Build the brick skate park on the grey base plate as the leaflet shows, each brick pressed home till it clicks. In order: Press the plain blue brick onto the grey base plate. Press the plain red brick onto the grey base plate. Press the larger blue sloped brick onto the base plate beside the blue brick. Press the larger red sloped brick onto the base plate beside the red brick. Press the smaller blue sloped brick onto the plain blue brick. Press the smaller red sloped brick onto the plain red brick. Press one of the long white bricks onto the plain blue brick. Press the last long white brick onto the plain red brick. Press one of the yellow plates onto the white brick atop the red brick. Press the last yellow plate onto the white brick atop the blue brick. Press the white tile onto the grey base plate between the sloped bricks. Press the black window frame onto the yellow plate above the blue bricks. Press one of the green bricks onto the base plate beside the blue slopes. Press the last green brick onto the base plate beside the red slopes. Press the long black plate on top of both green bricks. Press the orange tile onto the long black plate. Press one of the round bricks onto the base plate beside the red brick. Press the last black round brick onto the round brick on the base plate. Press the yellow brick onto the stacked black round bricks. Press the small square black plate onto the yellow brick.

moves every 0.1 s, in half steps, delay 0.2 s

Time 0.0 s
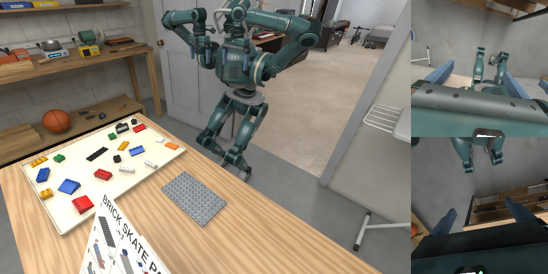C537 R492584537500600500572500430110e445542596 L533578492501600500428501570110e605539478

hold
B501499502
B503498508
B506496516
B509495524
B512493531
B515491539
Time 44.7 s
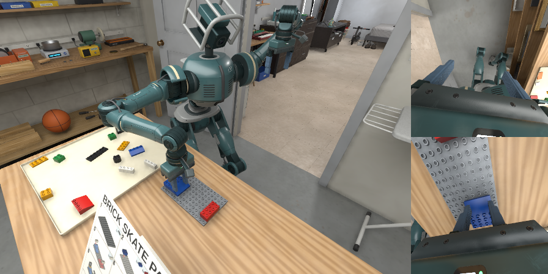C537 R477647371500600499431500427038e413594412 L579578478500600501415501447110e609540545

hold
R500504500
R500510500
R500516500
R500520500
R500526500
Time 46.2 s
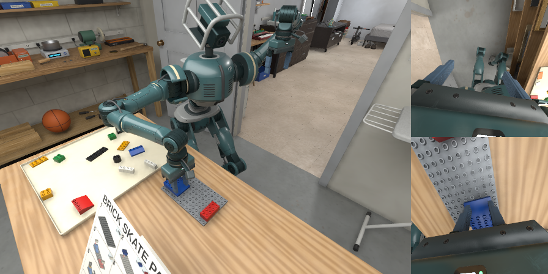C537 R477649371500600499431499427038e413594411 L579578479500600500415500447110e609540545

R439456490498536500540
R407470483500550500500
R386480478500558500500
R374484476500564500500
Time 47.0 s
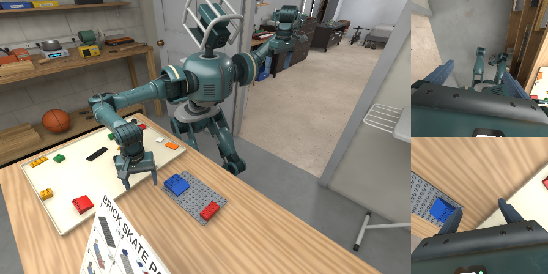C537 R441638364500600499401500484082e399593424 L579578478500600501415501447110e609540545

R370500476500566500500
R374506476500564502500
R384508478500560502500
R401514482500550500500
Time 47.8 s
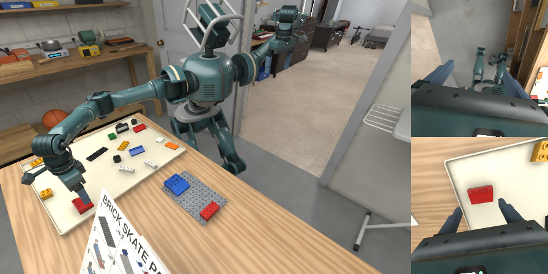C537 R394641355501600500423501563082e394594430 L579578478500600501415501447110e609540545

hold
hold
hold
hold
R500510500500500502500
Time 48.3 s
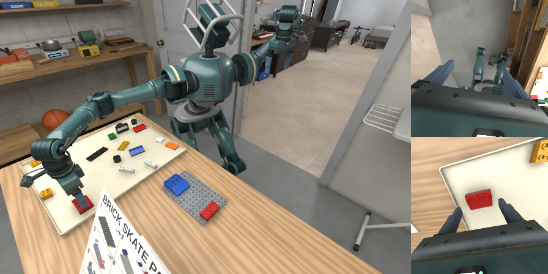C537 R393644354501600500424500566082e395594429 L579578478500600501415501447110e609540545

R500522500
R500532500
R500536500
R500528500
R500516500
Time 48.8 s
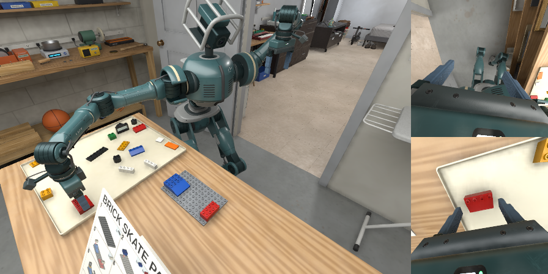C537 R393648354500600500425500566082e394594430 L579578478500600501415501447110e609540545

hold
hold
hold
R500500500500500500460
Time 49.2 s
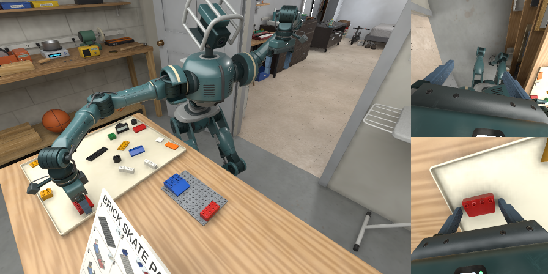C537 R393652354500600500424500566082e394594430 L579578478500600501415501447110e609540545

R500500500500500500460
R500500500500500500460
R500500500500500500460
R500500500500500500460
R500500500500500500490
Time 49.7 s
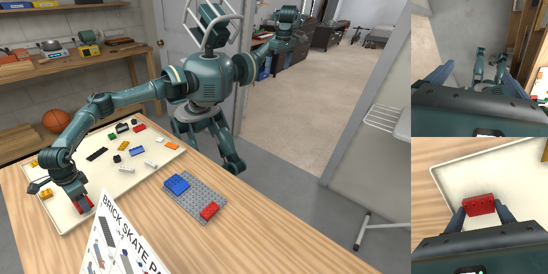C537 R393652354500600500424500566064e394594430 L579578478500600501415501447110e609540545

R502494500500500500490
R502482500500498500490
R516476500500492500500
R538474499500482500500
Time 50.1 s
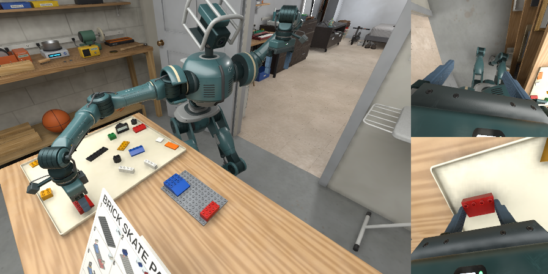C537 R393651354500600500424500565063e394594430 L579578478500600501415501447110e609540545

R567476498500470500500
R589480499500460500500
R605484499500454500500
R615488500502452498500
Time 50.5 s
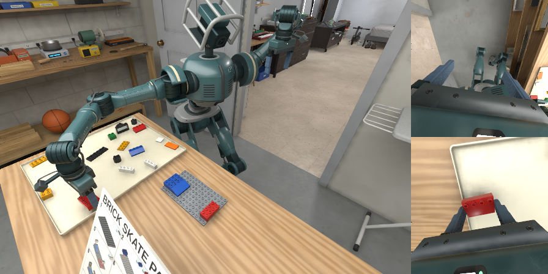C537 R404646354500600500415500552063e395594430 L579578478500600501415501447110e609540545

R623490501502448498500
R623492499500448498500
R621494499500448500500
R623496499500448500500
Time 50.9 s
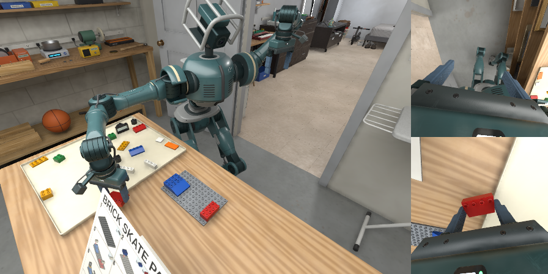C537 R428643354500600500401500517063e398594425 L579578478500600501415501447110e609540545

R623496499500448498500e548498454
R623498501500448498500e554496454
R621500501500448500500
R623504499500448500500
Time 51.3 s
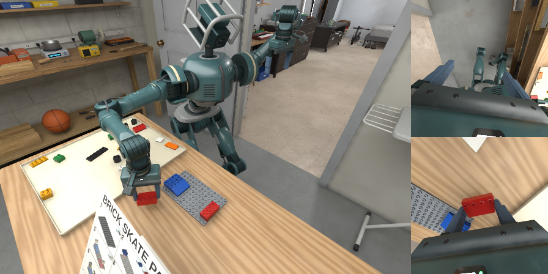C537 R455642355500600500402500479063e408595416 L579578478501600501415501447110e609540545

R617504498500450498500
R611508500500454498500
R595512502500460500500
R575516499500466500500
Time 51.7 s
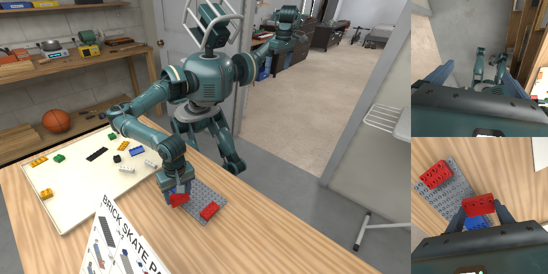C537 R480643355500600500417500444063e422595406 L579578478500600501415501447110e609540545

R548520500500476500500
R524524501
R506518501500498498500
R500508500
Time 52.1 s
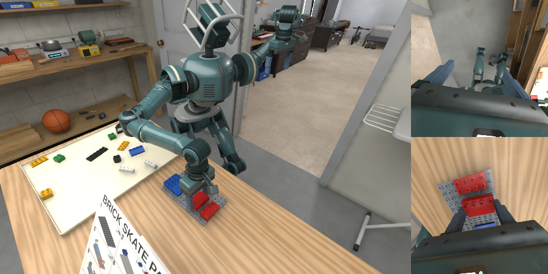C537 R495646355499600500432500427063e434597401 L579578478500600501415501447110e609540545

hold
hold
R506504499498498500500
R512508497496496500500
R510508497498496500500
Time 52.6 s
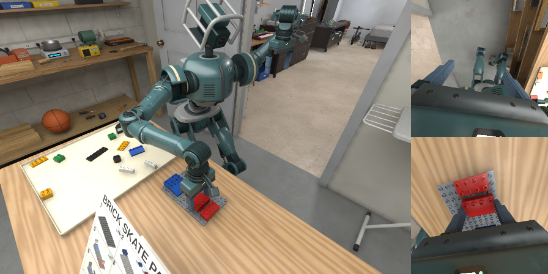C537 R495648355500600500432500427063e435598401 L579578478500600501415501447110e609540545

R504508497
R502508498
R502506498
R500504500
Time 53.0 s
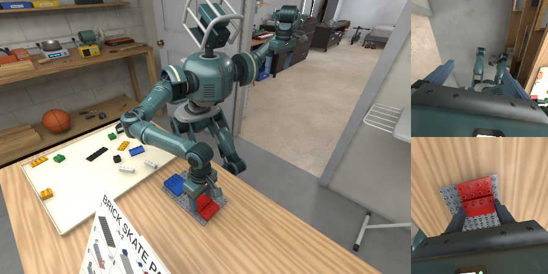C537 R497650355501600499434500425063e436598401 L579578478500600501415501447110e609540545

hold
hold
R500502500500500500510
R500500500
hold
